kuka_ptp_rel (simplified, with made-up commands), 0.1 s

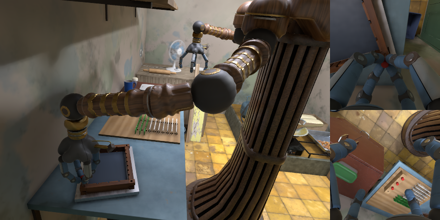R joints 97 83 -86 146 90 -98 -42, 372 -411 298, 0 0 -100, 0 100 0, 157, tips 0 -89 179, 89 0 179, 0 88 179, -88 0 179. L joints 74 82 -105 81 84 -74 -28, 638 640 95, 0 0 -100, -81 59 0, 12, tips 0 16 179, 16 0 179, 0 -16 179, -16 0 179. Torso joints 457. Base. Camera 262 1150 665, 17 -89 -43, -97 -22 8

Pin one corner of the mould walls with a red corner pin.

R: GRIP(157.5)
L: PTP_REL {A1 -0.04, A2 -0.14, A3 -0.06, A4 -0.03, A5 -0.13, A6 0.08, A7 0.06}
L: GRIP(0.0)
